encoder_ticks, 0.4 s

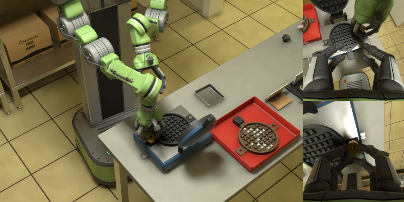R joints -11 6 59 42 129 136 -124, 561 -108 94, 0 0 -100, -11 -99 0, 21, tips 18 -19 146, 18 19 146, -18 5 140, -18 -5 140. L joints -44 -28 58 98 121 116 -103, 453 -39 190, 62 -12 -78, -19 -98 0, 46, tips 18 31 147, 18 -31 147, -18 -31 147, -18 32 147. Torso joints 672. Base. Camera 1474 -600 1390, -60 33 -73, 48 88 0
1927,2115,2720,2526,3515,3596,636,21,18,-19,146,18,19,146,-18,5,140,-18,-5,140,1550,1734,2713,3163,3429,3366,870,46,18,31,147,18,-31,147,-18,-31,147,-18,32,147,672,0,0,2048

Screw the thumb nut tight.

1914,2183,2589,2618,3481,3646,1245,6,19,17,125,18,-28,114,-18,-26,119,-18,25,119,1549,1734,2713,3164,3428,3366,871,46,18,32,147,18,-31,147,-18,-31,147,-18,32,147,672,0,0,2048
